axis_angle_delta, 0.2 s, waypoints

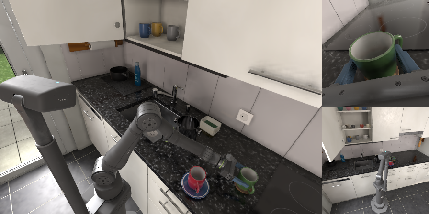R 327 -659 65, 0 -98 -21, -100 0 0, 79. Camera -301 -477 788, 73 38 -56, 49 -87 5

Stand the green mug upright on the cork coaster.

position: 0.0 0.0 0.0; rotation: -0.68 -0.72 -0.11 0.1; gripper: 10.5
